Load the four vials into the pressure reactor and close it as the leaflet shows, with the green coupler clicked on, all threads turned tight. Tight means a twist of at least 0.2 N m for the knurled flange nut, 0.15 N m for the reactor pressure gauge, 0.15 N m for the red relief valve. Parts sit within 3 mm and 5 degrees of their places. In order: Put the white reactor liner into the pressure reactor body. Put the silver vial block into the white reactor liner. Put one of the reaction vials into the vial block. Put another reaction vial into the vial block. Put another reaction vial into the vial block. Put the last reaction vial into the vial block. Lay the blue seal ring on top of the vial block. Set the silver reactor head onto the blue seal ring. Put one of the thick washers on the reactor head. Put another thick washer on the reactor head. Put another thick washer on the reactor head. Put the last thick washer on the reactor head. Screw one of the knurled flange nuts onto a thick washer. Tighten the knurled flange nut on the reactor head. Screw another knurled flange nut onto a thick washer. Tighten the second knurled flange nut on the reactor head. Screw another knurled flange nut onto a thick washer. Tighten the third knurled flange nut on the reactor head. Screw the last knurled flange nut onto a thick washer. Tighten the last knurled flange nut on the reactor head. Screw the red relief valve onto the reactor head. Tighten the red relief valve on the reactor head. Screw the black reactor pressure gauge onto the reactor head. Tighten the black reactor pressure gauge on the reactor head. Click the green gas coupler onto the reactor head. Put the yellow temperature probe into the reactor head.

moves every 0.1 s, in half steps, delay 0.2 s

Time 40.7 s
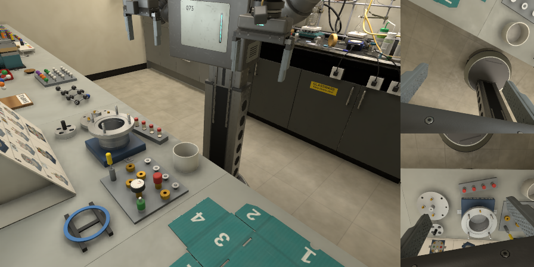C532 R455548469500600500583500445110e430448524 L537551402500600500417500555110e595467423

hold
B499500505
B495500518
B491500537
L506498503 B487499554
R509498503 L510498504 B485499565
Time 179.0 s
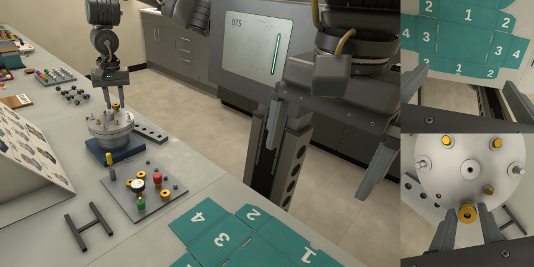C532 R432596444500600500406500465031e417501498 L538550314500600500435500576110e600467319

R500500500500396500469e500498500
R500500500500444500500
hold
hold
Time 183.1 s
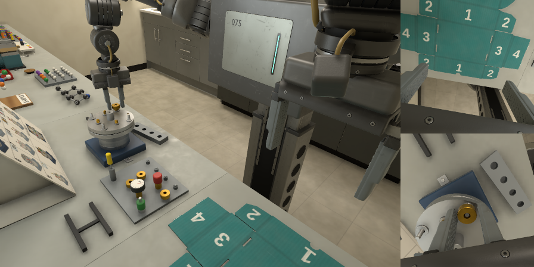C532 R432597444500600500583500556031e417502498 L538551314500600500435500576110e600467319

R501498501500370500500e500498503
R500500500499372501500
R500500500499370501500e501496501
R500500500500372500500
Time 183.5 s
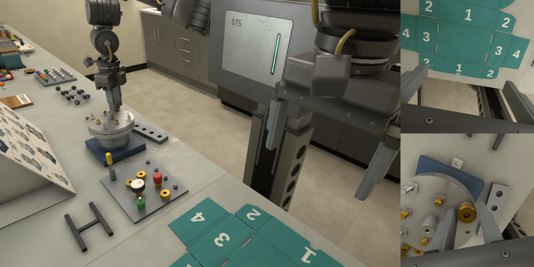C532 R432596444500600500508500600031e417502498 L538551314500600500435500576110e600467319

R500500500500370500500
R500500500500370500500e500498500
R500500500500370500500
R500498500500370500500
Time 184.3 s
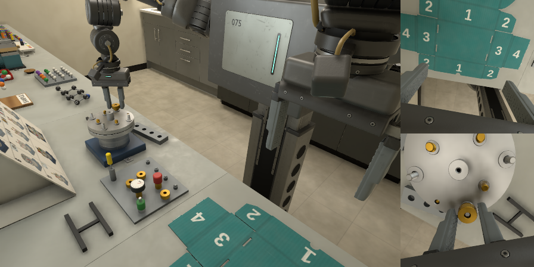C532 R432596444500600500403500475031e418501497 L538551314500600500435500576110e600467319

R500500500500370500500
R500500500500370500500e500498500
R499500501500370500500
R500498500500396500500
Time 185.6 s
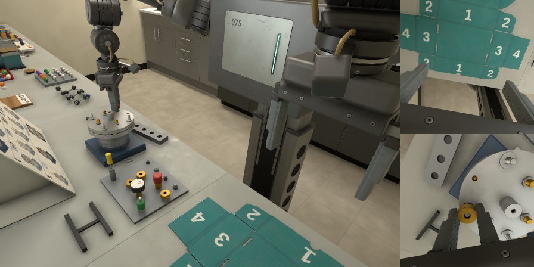C532 R432596444500600500505500400024e418501498 L538551314500600500435500576110e600467319

R500500500500550500500e501496499
R500500500500596500500
R500500500500624500500e500498500
R500500500500630500500
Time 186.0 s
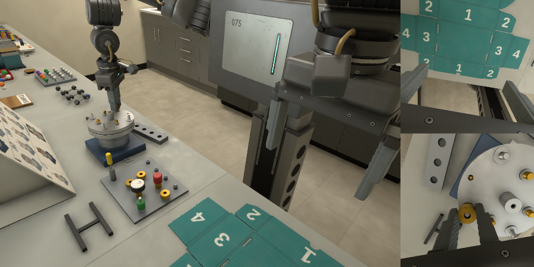C532 R432596444500600500483500401024e418501497 L538551314500600500435500576110e600467319

R500500500500630500500e500498500
R500500500500630500500
R501500501500630500500
R501500501499630499500e501500501
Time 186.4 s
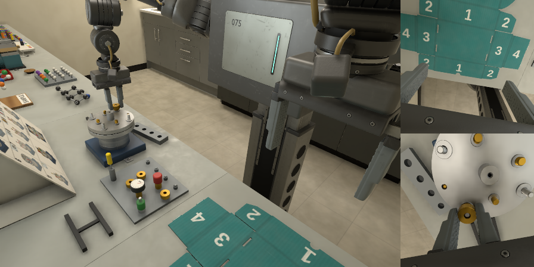C532 R432596444500600500413500450024e418501497 L538551314500600500435500576110e600467319

R501500501500630500500
R501500501500630500500
R501500501500630500500e499500504
R501500501500630500500
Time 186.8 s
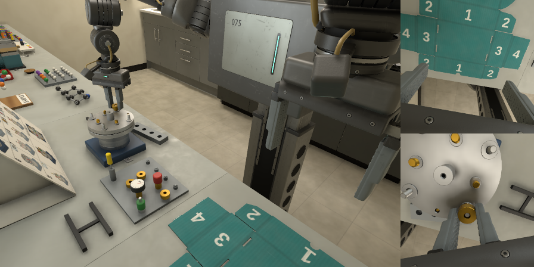C532 R432597444500600500412500547024e417501497 L538550314500600500435500576110e600467319

R501500501500630500500
R501500501500630500500e499500504
R501500501500630500500
R501500501500630500500
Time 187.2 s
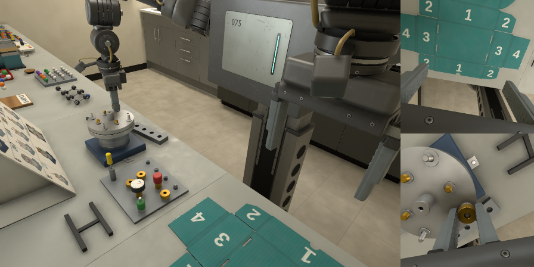C532 R432597444500600500481500598024e417502498 L538551314500600500435500576110e600467319

R501500501500630500500e499500504
R500500500500630500500
R500500500500630500500e500498500
R500500500500630500500
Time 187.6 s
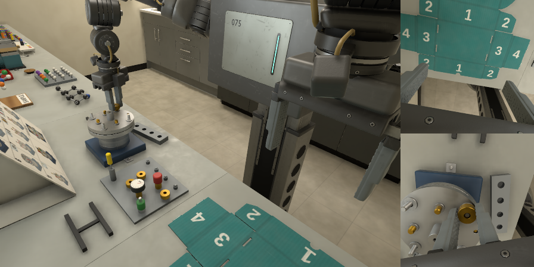C532 R432597444500600500566500576024e417502498 L538551314500600500435500576110e600467319

R500500500500628500500e500500500
R500500500500628500500
R500500500500628500500e500500500
R500500500500624500510
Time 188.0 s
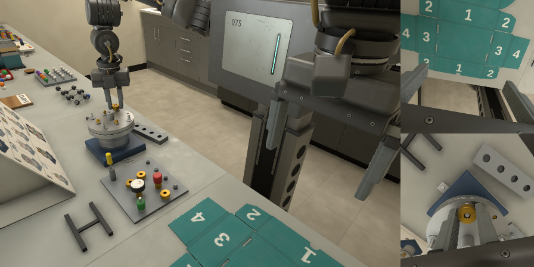C532 R432597444500600500600500508024e417502498 L538550314500600500435500576110e600467319

R500500500500580500507
R500500500500534500500
R501500501500506500500
R501500501500492500500
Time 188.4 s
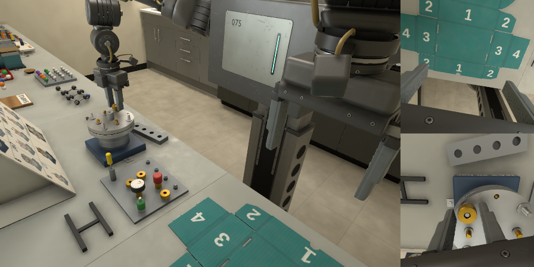C532 R432597444500600500582500442031e417502498 L538550314500600500435500576110e600467319

R500500500500450500500e501494499
R500500500500404500500
R500500500500376500500
R500500500500370500500e500500500
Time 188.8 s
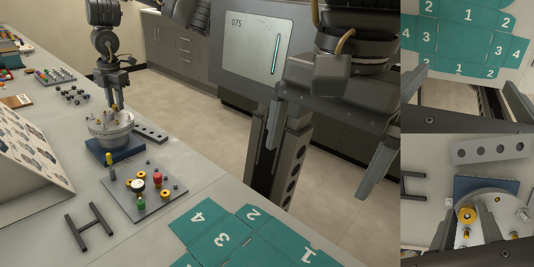C532 R432597444500600500595500470031e417502498 L538550314500600500435500576110e600467319

R500500500500370500500
R500500500500372500500e501494499
R500500500500370500500
R500498500500370500500
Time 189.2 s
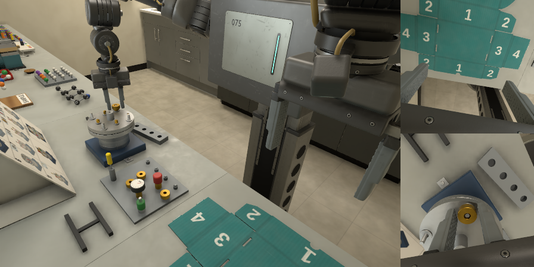C532 R432597444500600500583500556031e417502498 L538551314500600500435500576110e600467319

R500498500500370500500e500498500
R500500500499370499500
R500500500500372500500e500496500
R501500501499370501500
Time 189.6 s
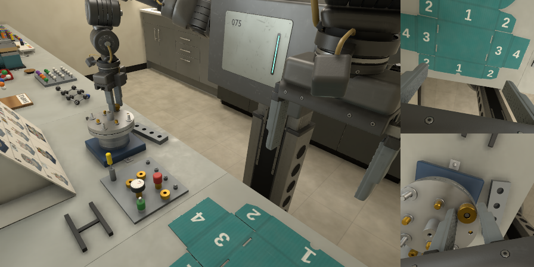C532 R432597444500600500520500598031e417502498 L538550314500600500435500576110e600467319

R500500500499370501500e501494501
R500500500500370500500
R500500500500370500500
R500500500500370500500e500498500
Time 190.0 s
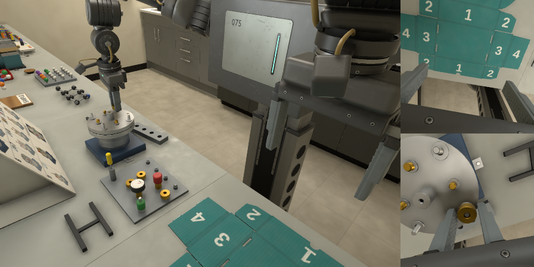C532 R432597444500600500427500569031e418501497 L538550314500600500435500576110e600467319

R500500500500370500500
R500498500500370500500
R501500501500370500500e500500503
R499500501500370500500
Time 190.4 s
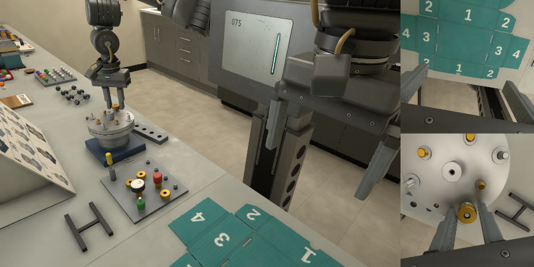C532 R432597444500600500401500487031e417501497 L538550314500600500435500576110e600467319

R500500500500372500500e501496499
R500500500500372500500
R500500500500368500500e500494503
R500500500500378500469
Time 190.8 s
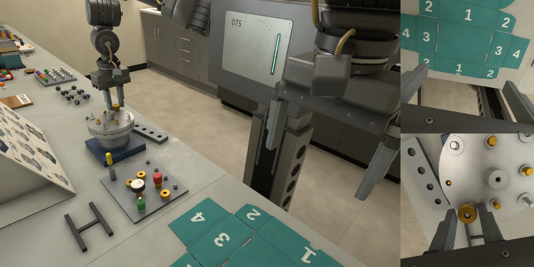C532 R432597444500600500449500414031e418501497 L538550314500600500435500576110e600467319

R500500500500420500500
R501500499500466500500
hold
hold
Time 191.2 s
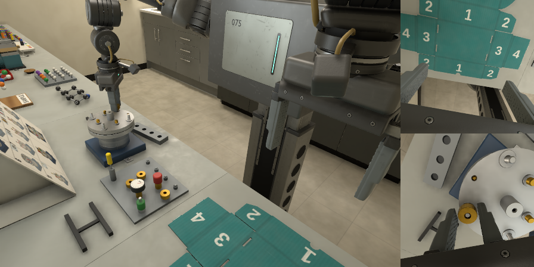C532 R432597444500600500504500400025e418501497 L538550314500600500435500576110e600467319

hold
R500500500500508500500
R500500500500550500500
R500500500500596500500e500498500
R500500500500624500500
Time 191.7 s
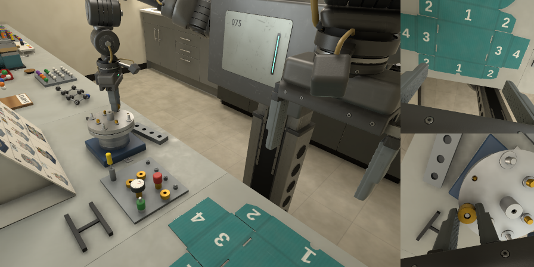C532 R432597444500600500500500400025e418501497 L538550314500600500435500576110e600467319

R500500500500628500500
R500500500500630500500e499500504
R500500500500628500500
R500500500500630500500e500498500
